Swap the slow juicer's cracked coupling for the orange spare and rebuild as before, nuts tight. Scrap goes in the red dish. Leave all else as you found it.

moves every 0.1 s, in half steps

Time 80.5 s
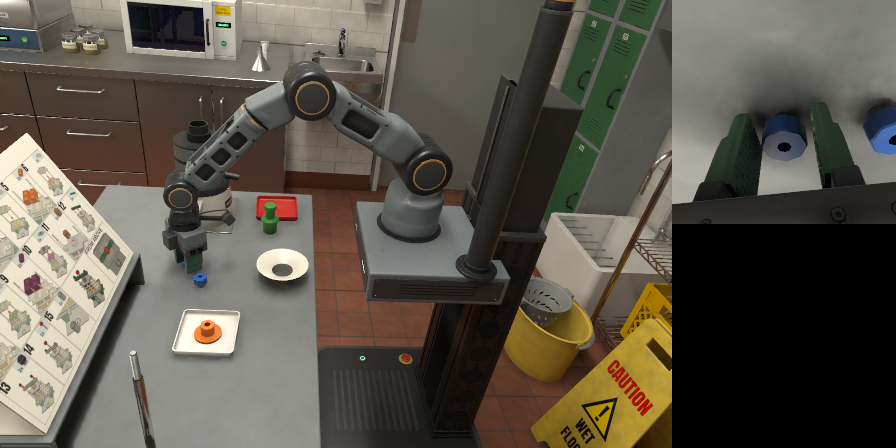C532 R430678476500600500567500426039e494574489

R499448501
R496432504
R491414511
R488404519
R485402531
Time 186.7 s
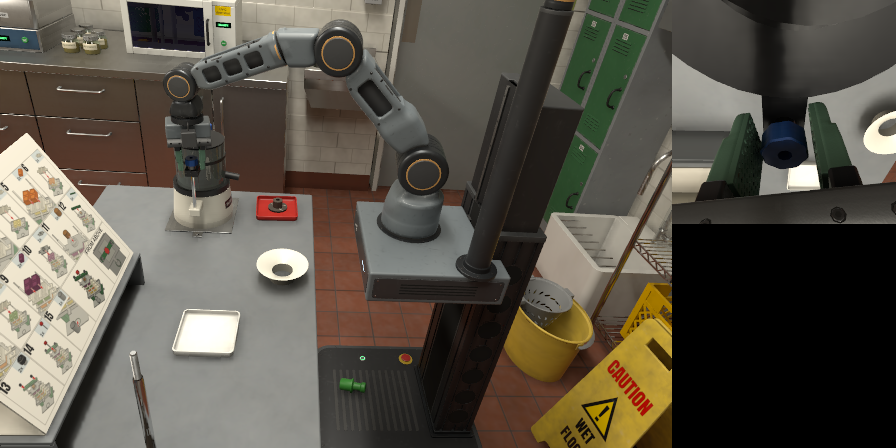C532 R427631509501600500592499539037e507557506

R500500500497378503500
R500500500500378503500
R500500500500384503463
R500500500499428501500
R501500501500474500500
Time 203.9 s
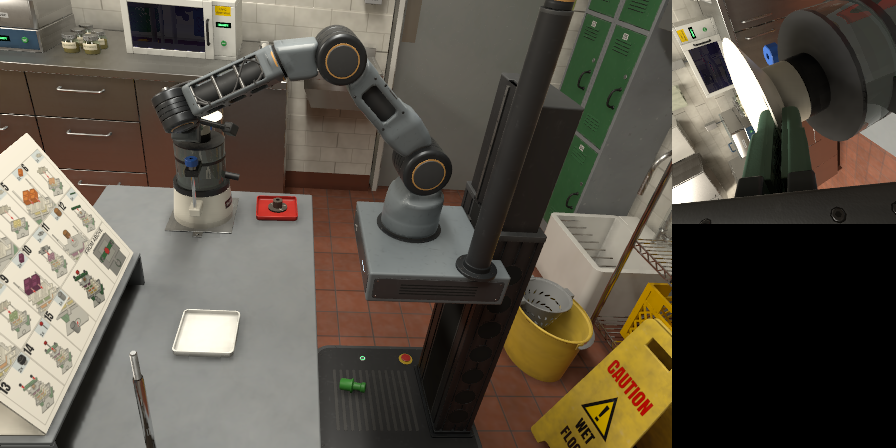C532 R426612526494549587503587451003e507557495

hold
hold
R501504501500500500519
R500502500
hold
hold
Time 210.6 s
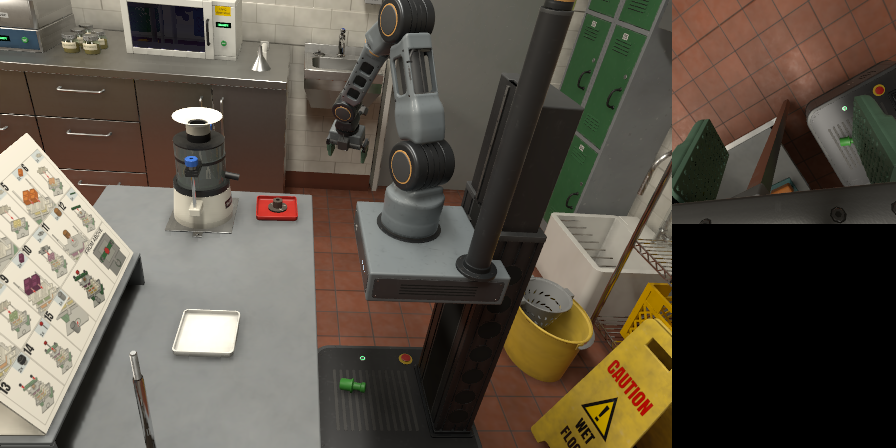C532 R523657600511592538596501471094e543546536

R519508547
R509504524503498500500
R502500509
hold
hold
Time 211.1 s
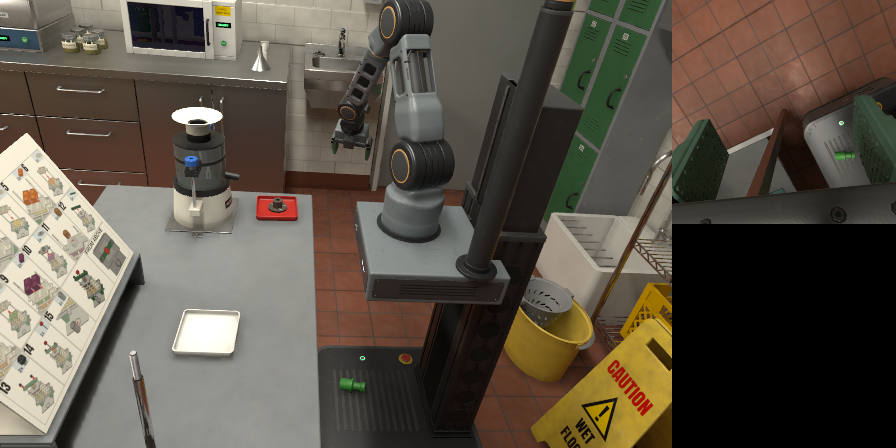C532 R527659609509591540597500477094e543548540

R500502500
R500506500e500508500
R500516500e501516499
R500524500e501524499
R500530500e500532500
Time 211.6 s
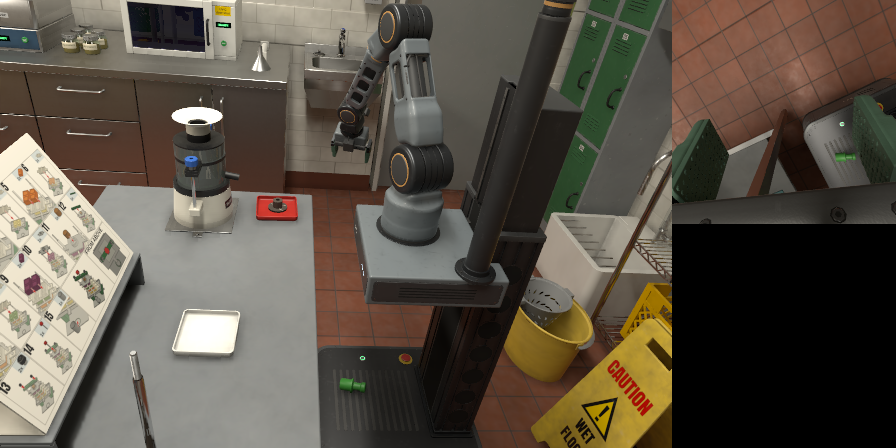C532 R527662609509591540597500477094e543551540

R500538500e500538500
R500546500e500544503
R500552500e497548506
R499552499e497546506
R499546499e500544503
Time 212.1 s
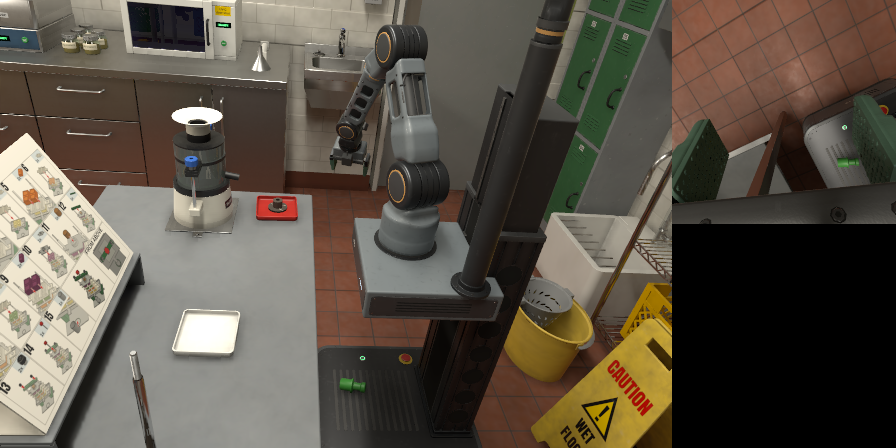C532 R527674609509591540597500477094e543562541

R500542500e500542500
R500540500e501542499
R500542500e500542500
R500540500e501542499
R500542500e500542500
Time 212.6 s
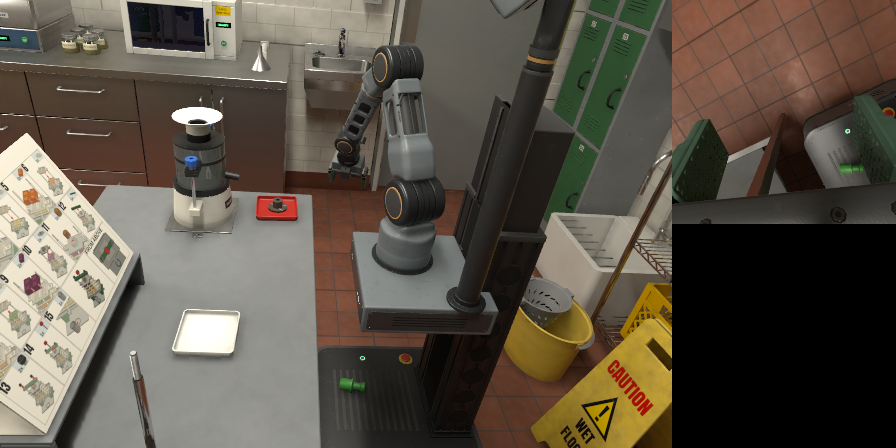C532 R527686609509591540597500477094e543573541

R500540500e501542499
R500544500e500544500
R500542500e501544499
R500544500e500544500
R500544500e499544501
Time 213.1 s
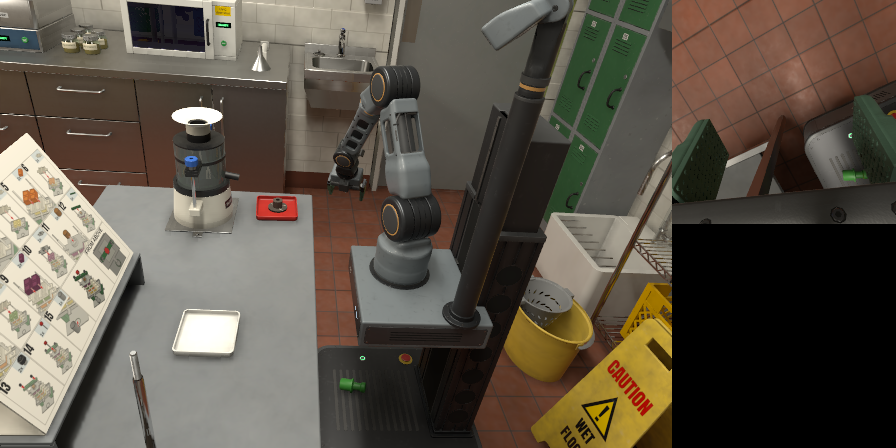C532 R527697609509591540597500477094e543585541

R500542500e500542500
R500540500e501542499
R500542500e500542500
R500542500e500542500
R500542500e500542500
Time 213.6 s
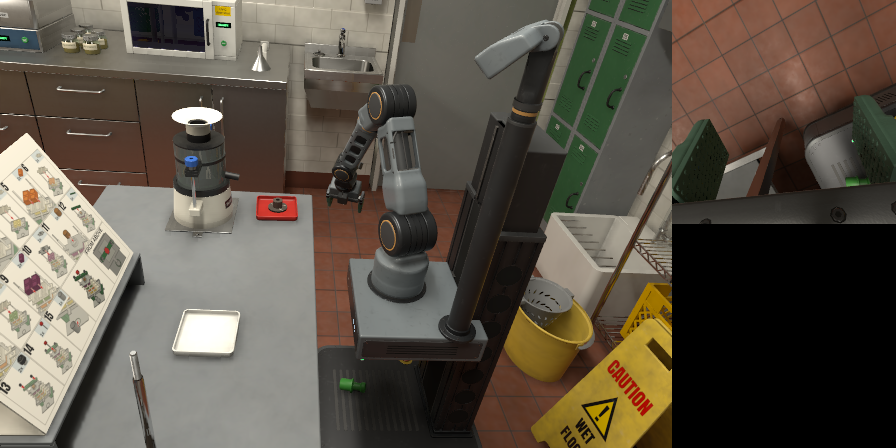C532 R527709609509591540597500477094e543596541

R500542500e500542500
R500540500e501542499
R500542500e500542500
R500542500e500542500
R500544500e500542500
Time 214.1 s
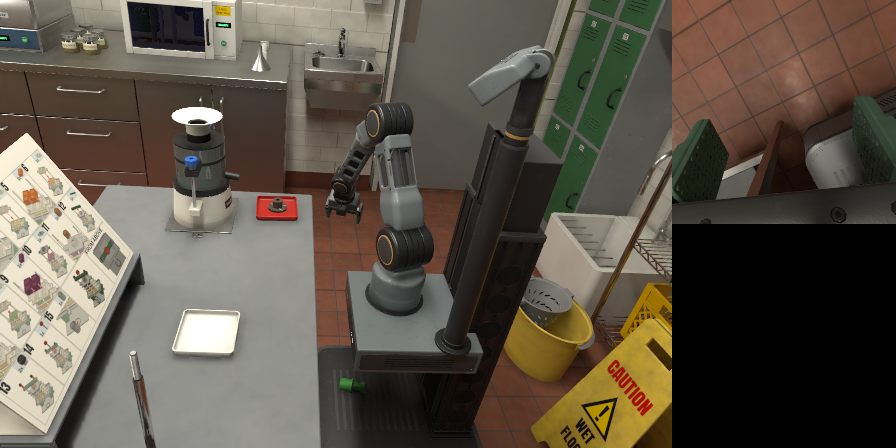C532 R527720609509591540597500477094e543607541

R500542500e501542499
R500540500e501542499
R500542500e500542500
R500542500e500542500
R500538500e501540499
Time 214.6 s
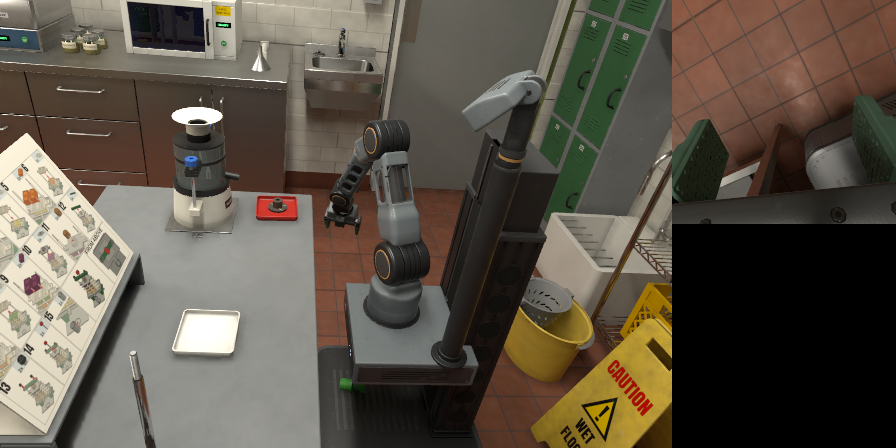C532 R527731609509591540597500477094e543619541

R500530500e503536494
R500524500e503530492
R500514500e502518496
hold
R500502500
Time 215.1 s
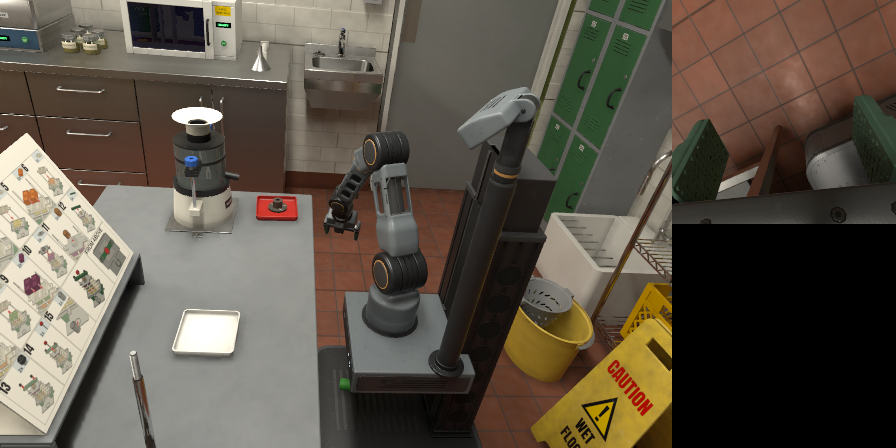C532 R527736609509591540597500477094e543625540

hold
hold
hold
R506514495496508501500
R512530486491520505500
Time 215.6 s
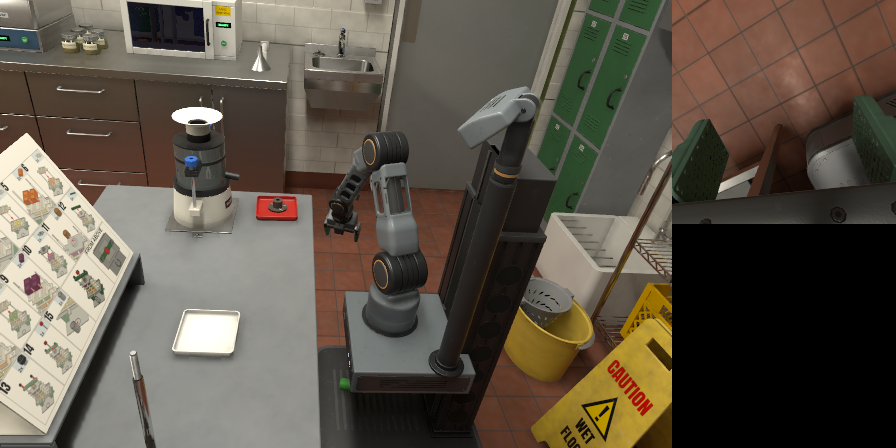C532 R527738608510592538596500473094e543625541

R522548477487534509500
R528562469483544511500
R533570462481552509500
R531568460481554509500
R530566456483554508500
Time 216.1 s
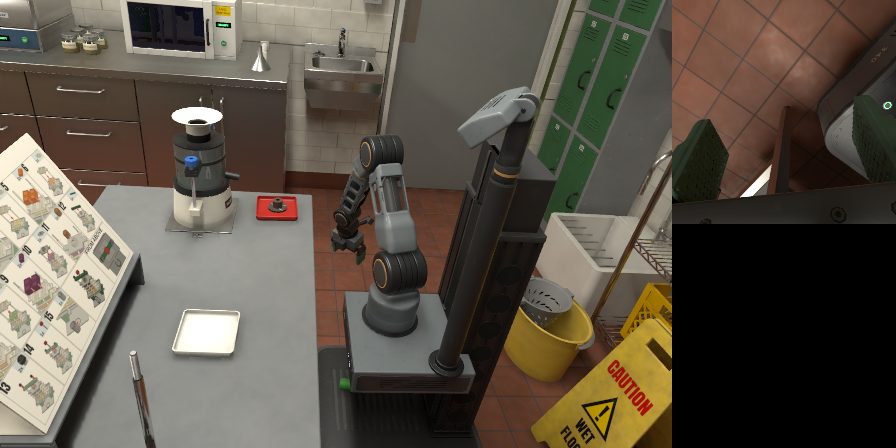C532 R535755599513598518575502434094e542631550

R529564454481554506500
R527562453481554504500
R527560450483554502500
R526556449484554501500
R525554447484556501500
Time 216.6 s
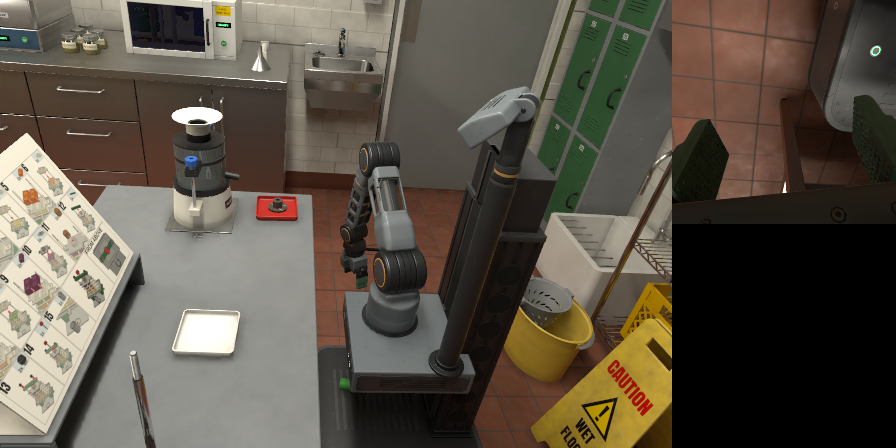C532 R542771586513599495535491407094e543641560

R522550447483556499500
R519548444483554496500
R518548443485554495500
R516546444483554494500
R515542443483554494500
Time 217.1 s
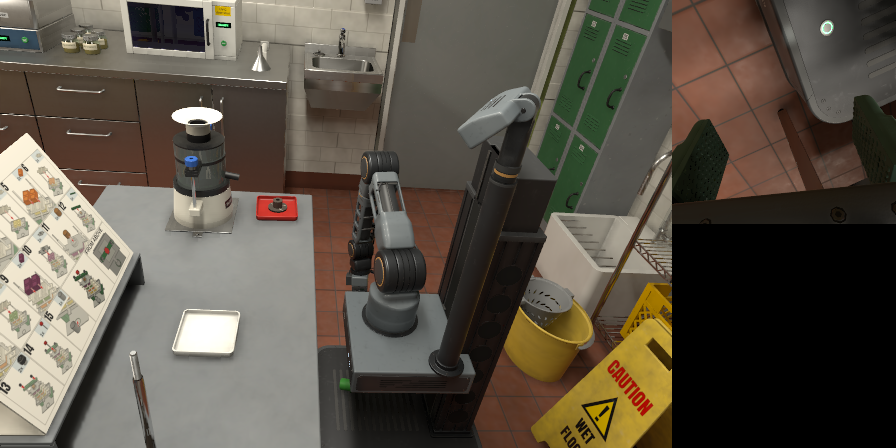C532 R547784571509596474484476404094e545651569

R514540441483554491500
R514538441485554489500
R511536441483554488500
R508532441483552488500
R508532438482552487500
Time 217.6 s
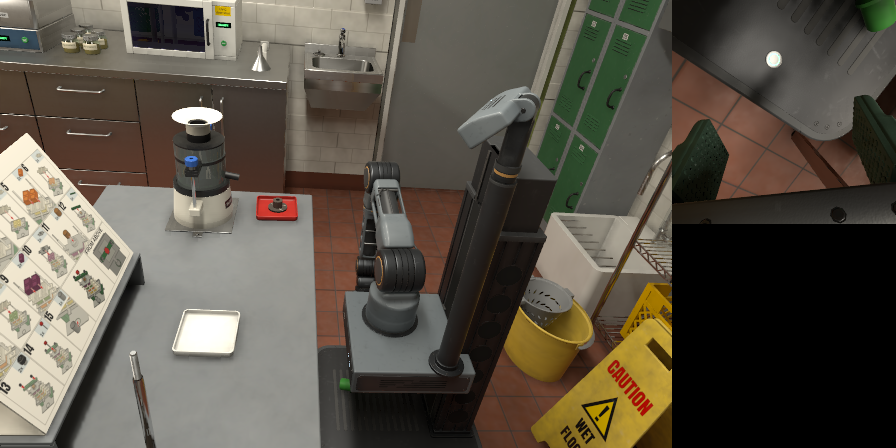C532 R550794555501591458439467428094e548663575

R507530439481552485500
R505528441482552484500
R502526441482550481500
R502524438482550481500
R500522441482550481500
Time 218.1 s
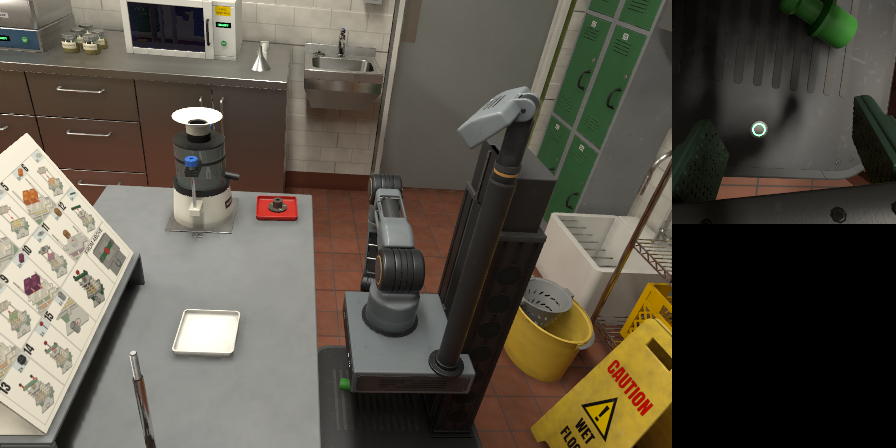C532 R551801539492583445409471471094e553675580

R498522439480550481500
R497520440480548478500
R495518439480548478500
R494516440478548476500
R494514443480544478500
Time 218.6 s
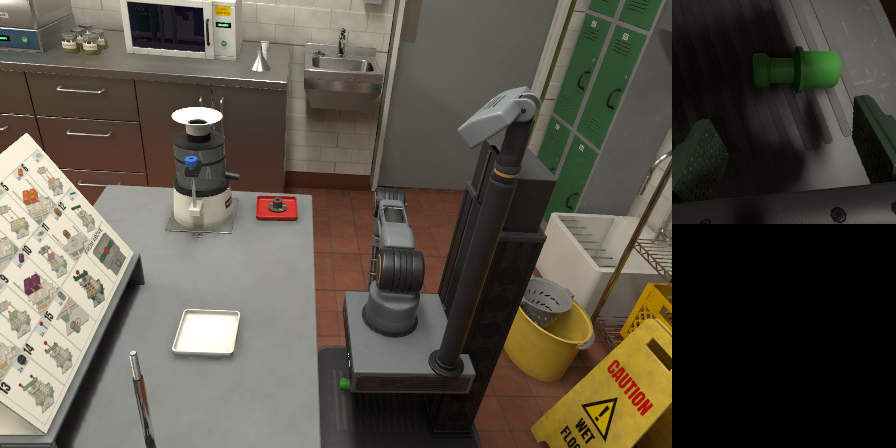C532 R550806524482575436402488514094e558688582

R495510456484534482500
R497506470488522487500
R498502486493512493500
hold
hold
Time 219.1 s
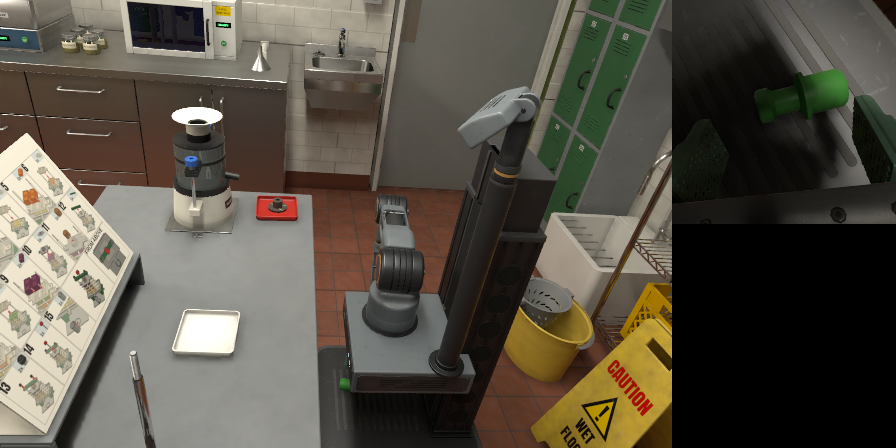C532 R549807517477571433406500533094e561693582

hold
R490504495499492493500
R481510491498488486500
R474516486495484483500
R472518485496486484500
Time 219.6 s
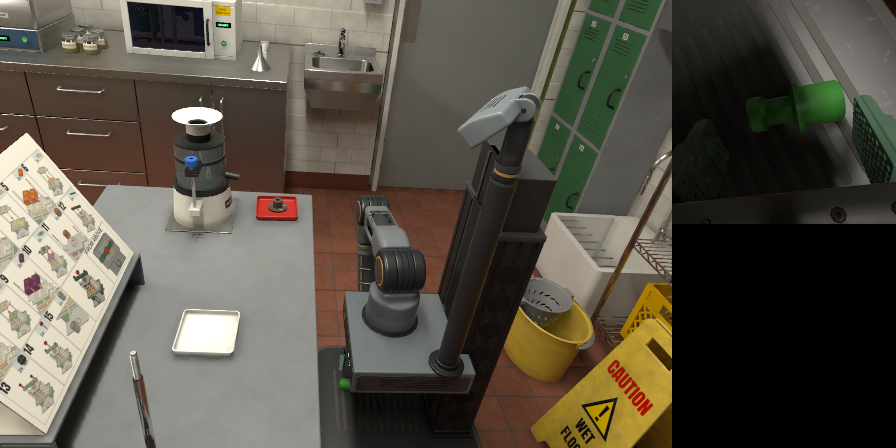C532 R545809516487571431404508526094e546695581

R480520481498490489500
R492522477
R498522477
R499522479
R499520482
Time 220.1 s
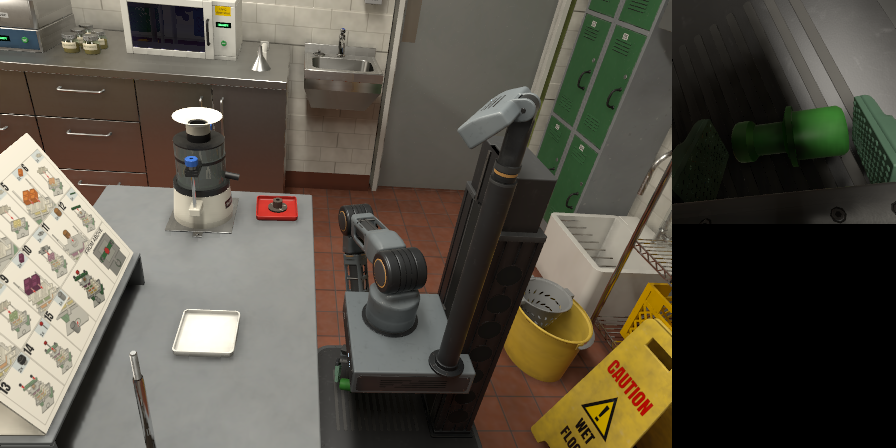C532 R542815509494570429403513522094e534702577

R501518483
R500510489
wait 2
R500500500500500500460
R500500500500500500460
R499500499500500500460
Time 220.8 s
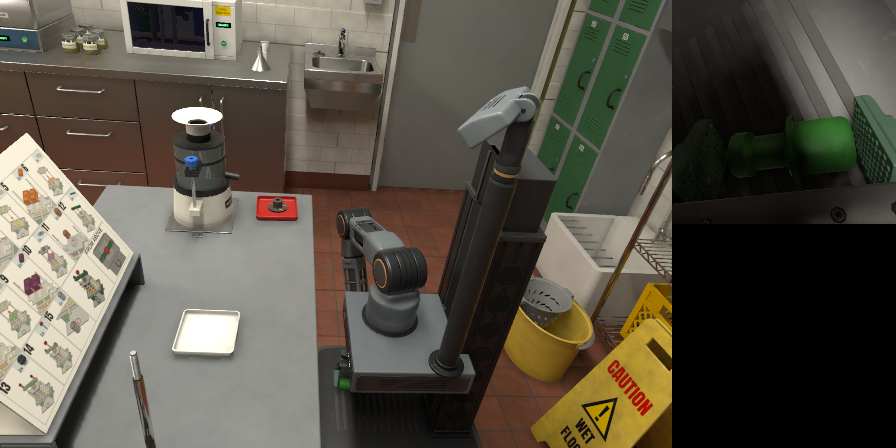C532 R542817507494571429403513522094e533705576

hold
R500500500
R500500500500500500460
R500500500500500500490
R500500500500500500490
R500500500500500500490
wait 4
R500498500
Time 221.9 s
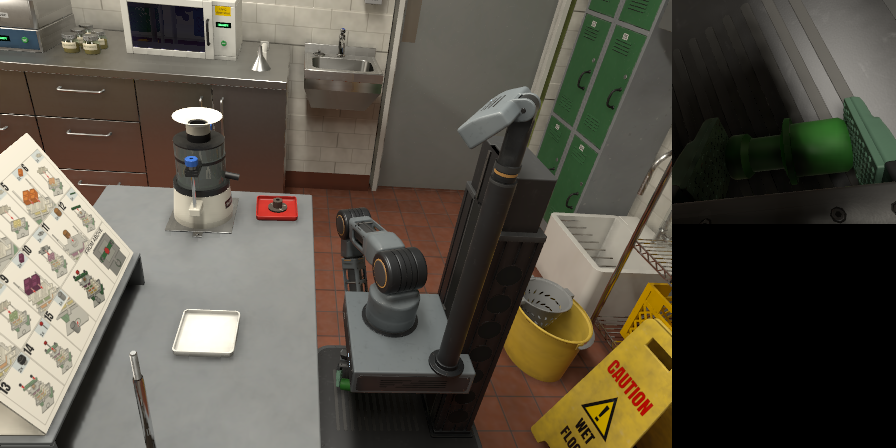C532 R542817507494571429403513522082e533705576

R500492500e501492501
R500484500e501484501
R500476500e503476500
R500468500e501468499
R500460500e500460500
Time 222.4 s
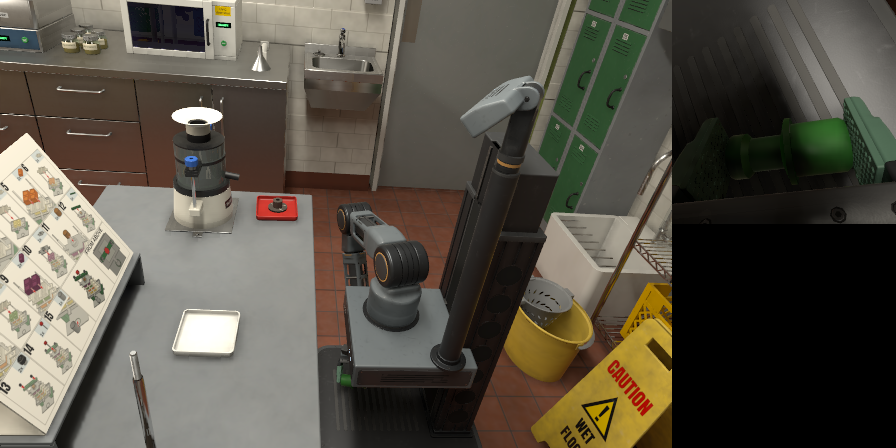C532 R542811507494570429403513522082e533700576

R500454500e500454500
R500448500e500448503
R500452500e501454501
R500458500e500460500
R500460500e500460500
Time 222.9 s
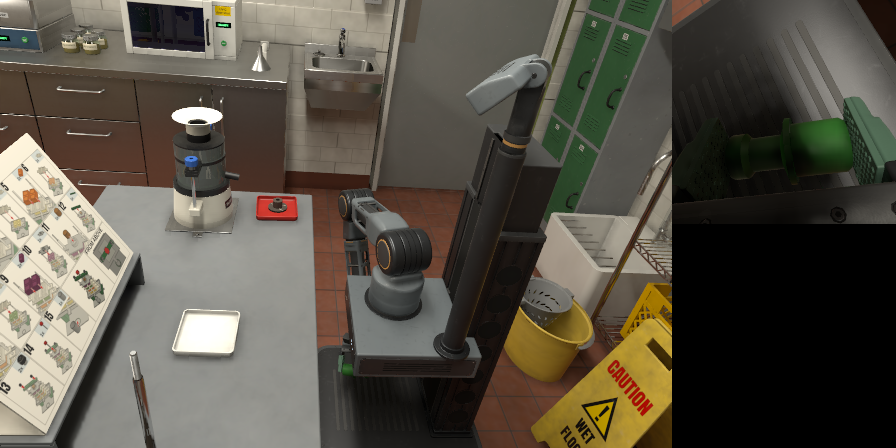C532 R542799507494571429403513522082e533688576

R500460500e500460500
R500462500e500462500
R500464500e500464500
R500462500e500464500
R500464500e500464500
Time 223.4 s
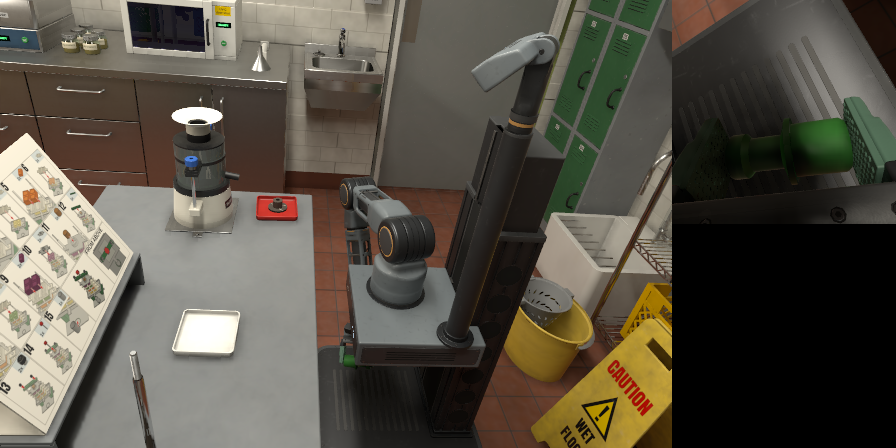C532 R542789507494571429403513522082e533678576

R500464500e500464500
R500466500e500466500
R500468500e500468500
R500468500e500468500
R500466500e500466500
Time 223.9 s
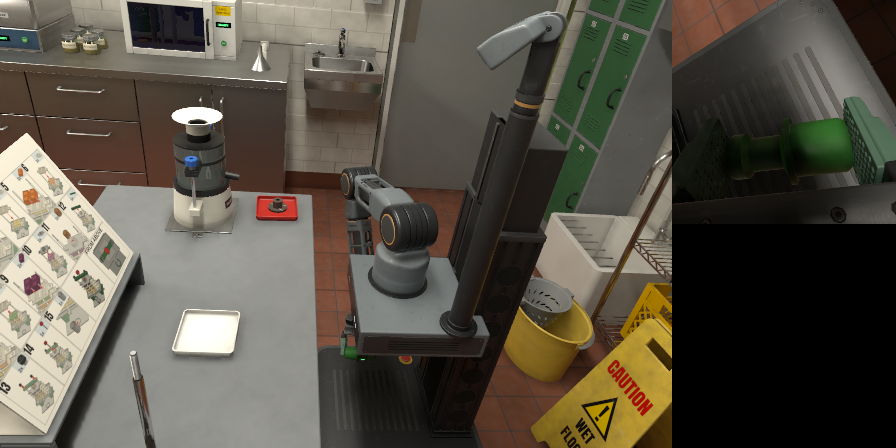C532 R542780507494571429403513522082e533669576

R500464500e500464500
R500464500e500464500
R500466500e500466500
R500468500e500468500
R500468500e500468500
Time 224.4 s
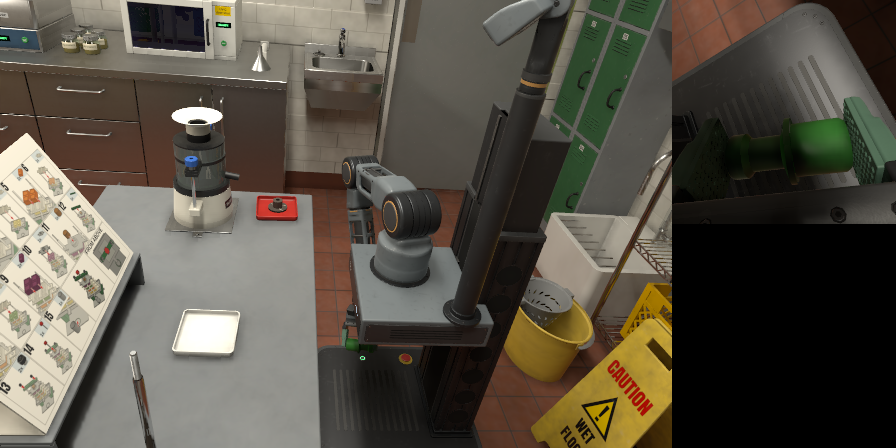C532 R542771507494571429403513522082e533660576

R500466500e500466500
R500462500e500462500
R500462500e500462500
R500464500e500464500
R500464500e500464500
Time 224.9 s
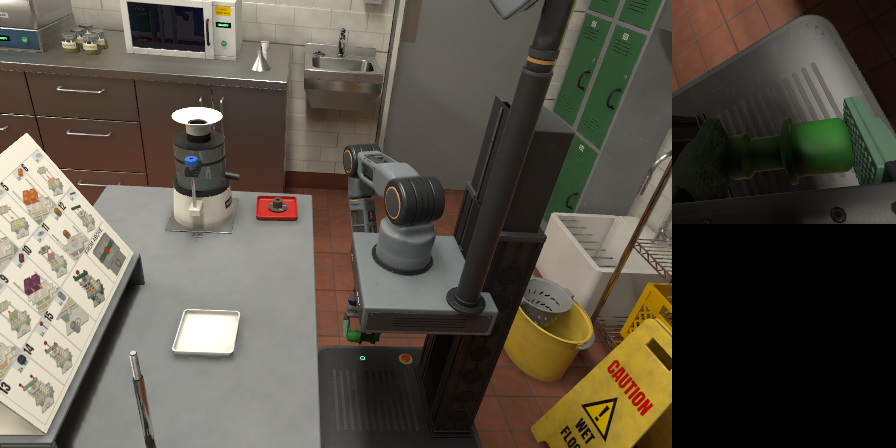C532 R542761507494571429403513522082e533650576

R500466500e500466500
R500466500e500466500
R500464500e500464500
R500464500e500464500
R500464500e500464500
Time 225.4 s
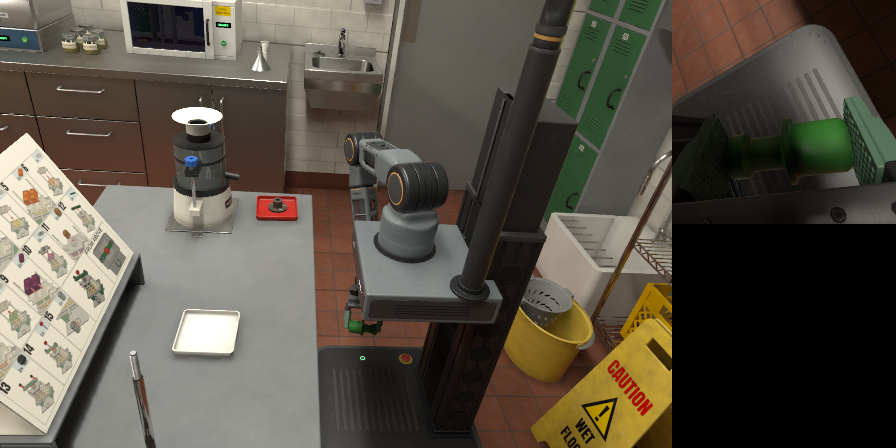C532 R542752507494571429403513522082e533641576

R500466500e500466500
R499466501e500466500
R499466501e500466500
R500466500e500466500
R501468499e501468499
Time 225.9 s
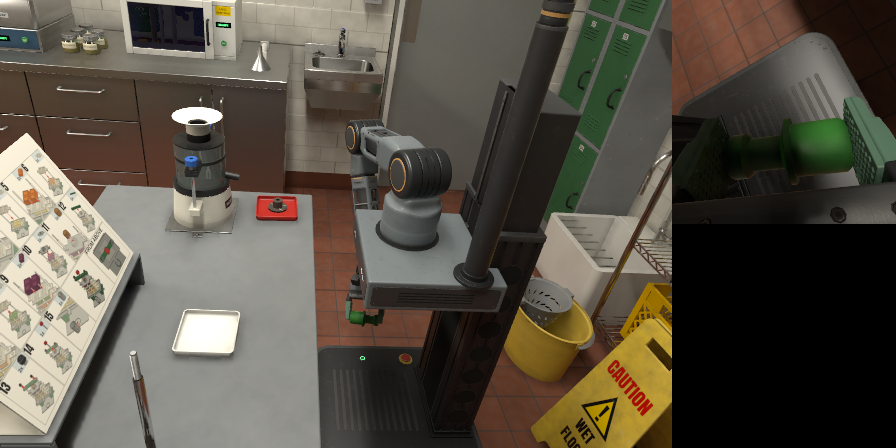C532 R542743507494571429403513522082e533632576

R500474500e501474499
R500484500e501482499
R500492500
hold
hold
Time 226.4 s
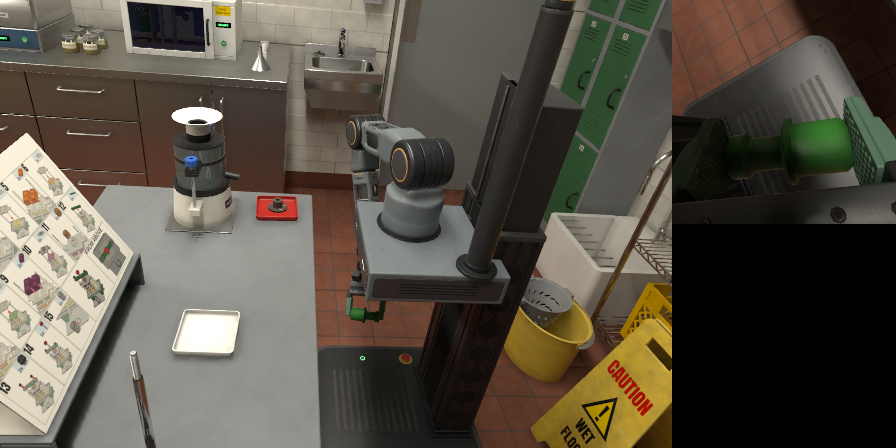C532 R542740507494571429403513522082e533628576

hold
R495492515503498503500
R489486535505496506500
R479478563511494509500
R471468584517492512500
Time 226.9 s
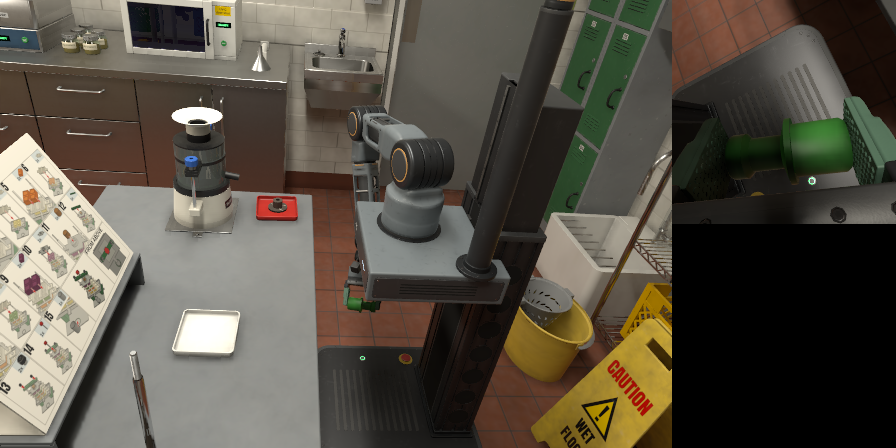C532 R539736517493574434402507519082e533622577

R468460598519490512500
R469454599519488512500
R471448598519488512500
R474444595521488511500
R475438594522486509500
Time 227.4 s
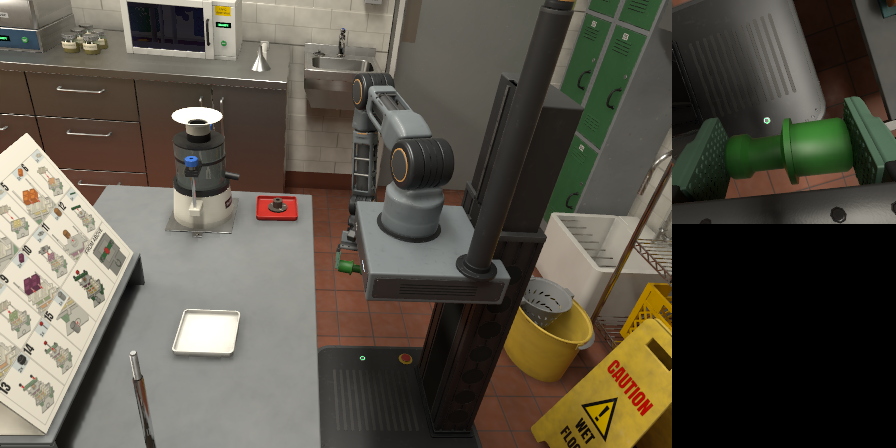C532 R532723543491585448400494508082e533599576

R478432591522486509500
R480428587522486509500
R482424584524486508500
R484420580524486505500
R488418576524488505500
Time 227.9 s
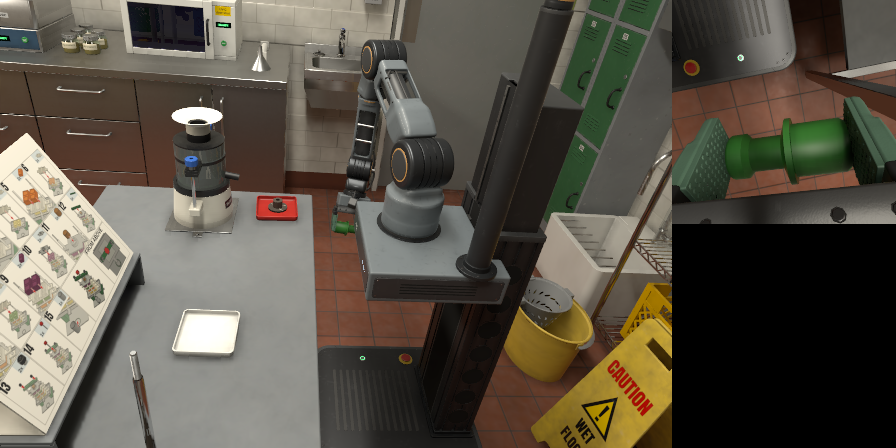C532 R527703566491594466401487493082e537575567

R490412575525486504500
R492408568525486504500
R491406558521488502500
R490400548517490501500
R480396537516488499500
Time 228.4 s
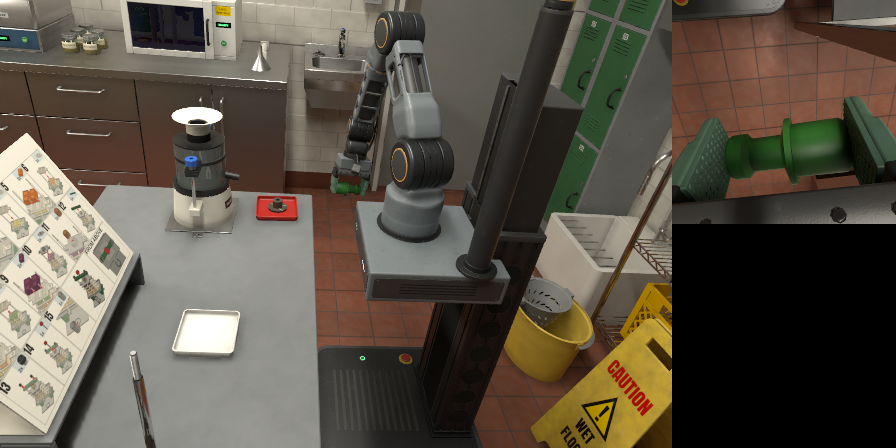C532 R525680580491598483403488481082e542556552

R471396527516484496500
R456404511516480494500
R439414496516476494500
R422432477516470494500
R412452464514468495500
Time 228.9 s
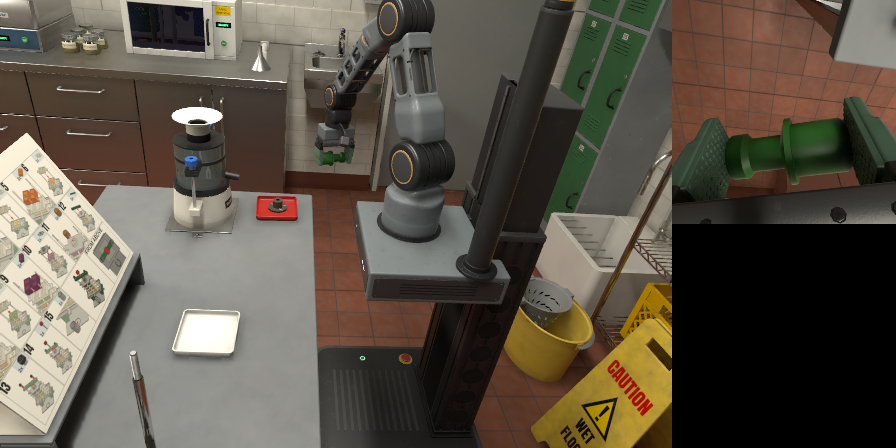C532 R509654581499600498410499457082e542544533

R407472450510468496500
R409486440506468497500
R412498431504468499500
R417506424504468499500
R423512419503470500500
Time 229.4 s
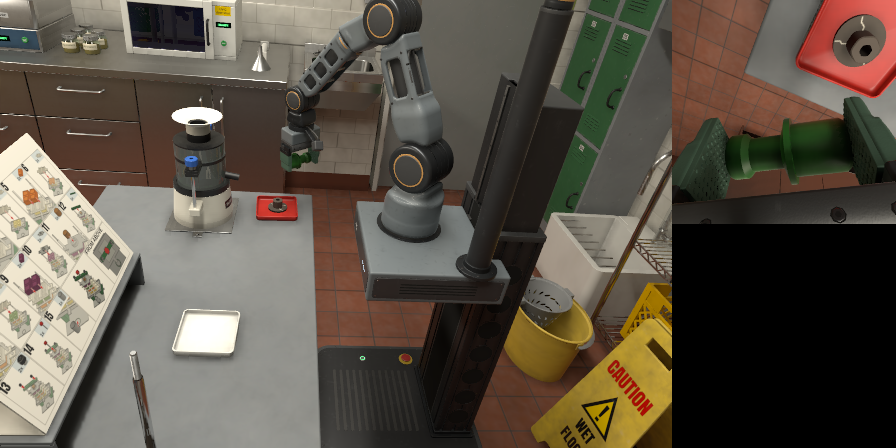C532 R486652563502600505426505433082e534544524

R428514416501472499500
R436514410501470499500
R442510404501470499500
R447508399500470500500
R455508398500470500500
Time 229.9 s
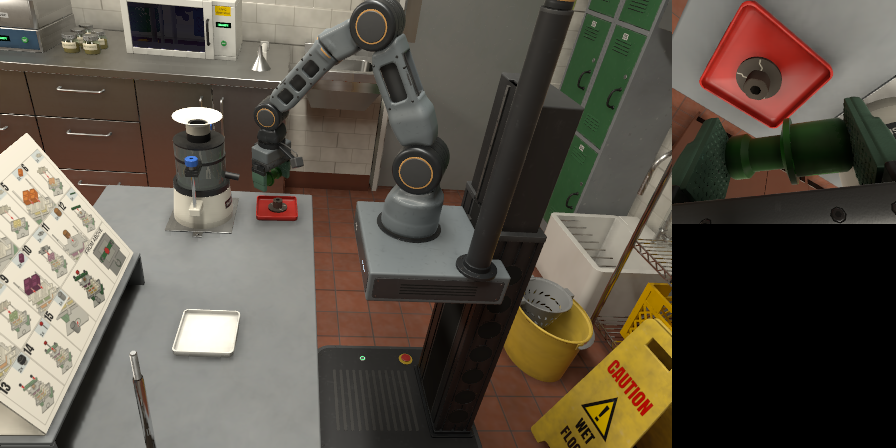C532 R471655541501600507444507417082e526545516

R462510394500470500500
R468510391501470499500
R476510391501470499500
R483512390500470500500
R492514388500470500500
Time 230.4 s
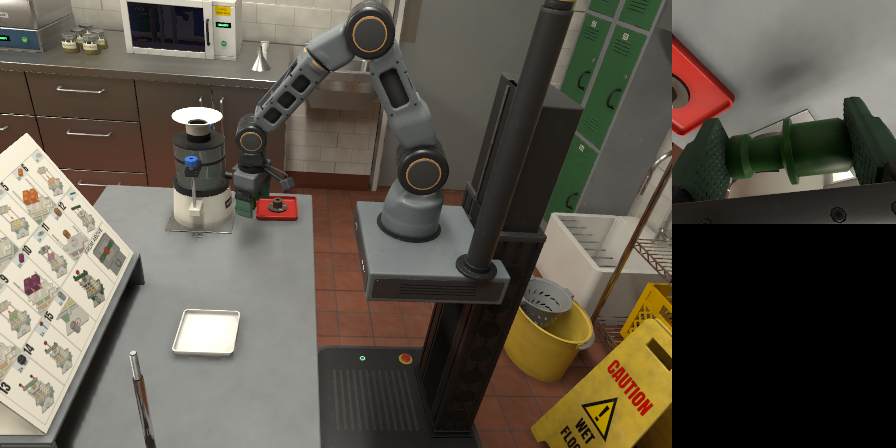C532 R462657510499600510472509405082e521546505

R499516387501472499500
R507516387501472499500
R513518387501472499500
R523522392501470499500
R528526395501470499500
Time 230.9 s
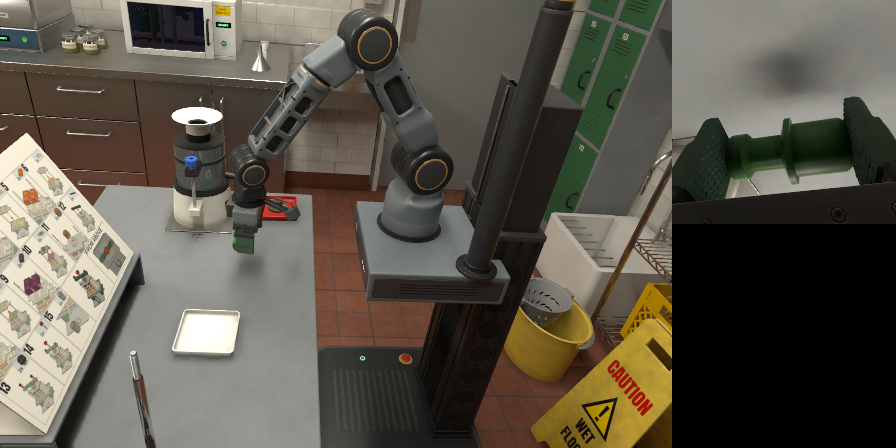C532 R465662480497599512498512401082e520548492

R539530401500472497500
R546536408500474497500
R545542428500478497500
R540546449502484496500
R525546474500492497500
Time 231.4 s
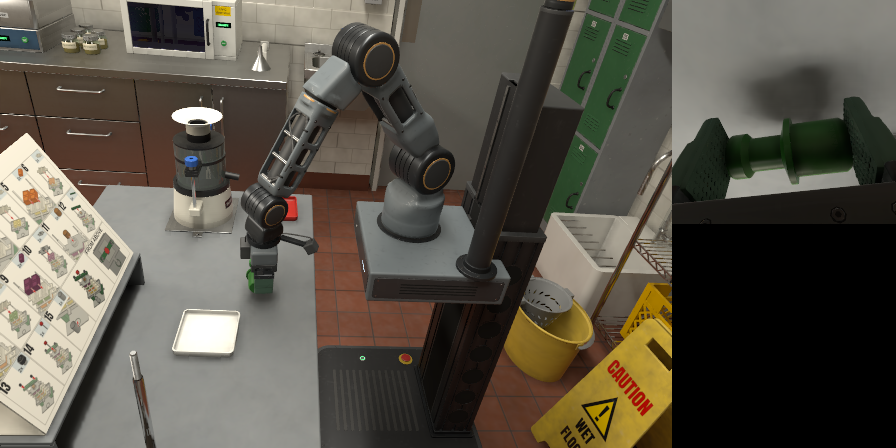C532 R476672460497599513518514403082e519552479

R510540493
R501528501499500499500
R500518503
R500508500
hold
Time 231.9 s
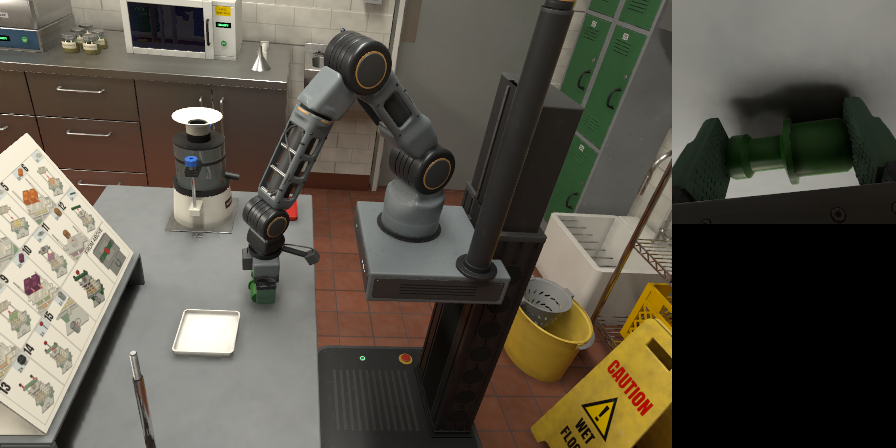C532 R476677460498599513518513403082e515556477

hold
R500502500500500500511
R500500500500500500513
hold
hold
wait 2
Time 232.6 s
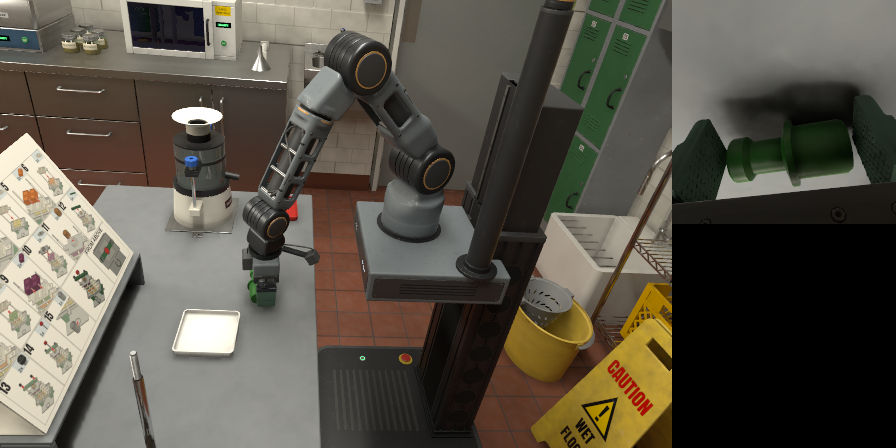C532 R476677460498599513518513403094e515556477

hold
R500496500
R501484499
R502468496
R500452494
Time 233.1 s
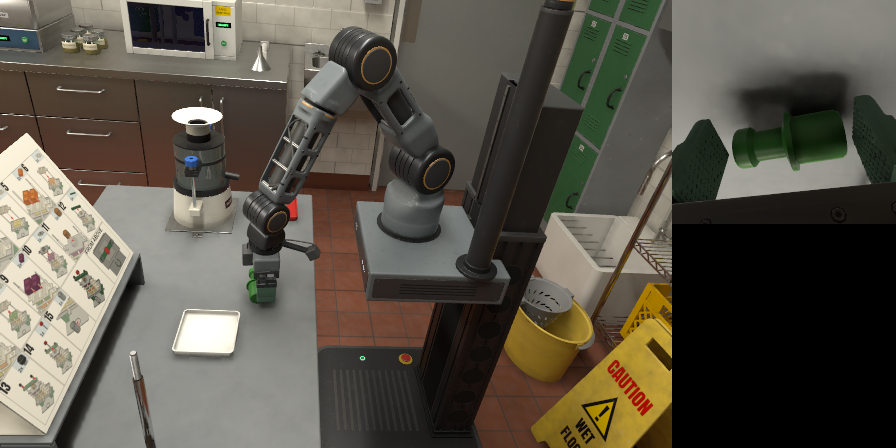C532 R476673460498599513518513403094e518554478

R500448494499500499460
R499462501493510498460
R495484510485522498460
R492498515472538496500
R491502517463552493500
